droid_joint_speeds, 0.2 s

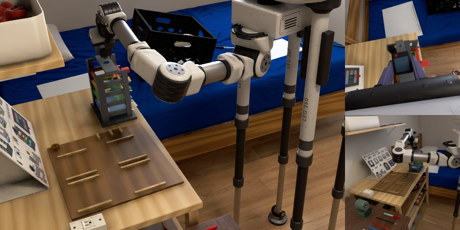R joints -14 97 70 109 75 66 2, 551 -433 274, -12 -63 -77, -98 17 1, 40. Torso joints 601. Base. Camera 1178 928 878, -47 -71 -52, -81 58 -5

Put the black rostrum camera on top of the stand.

[0.04, -0.08, 0.01, -0.06, -0.09, 0.05, 0.26, 1.00, 0.000, 0.000, 0.000, 0.00]
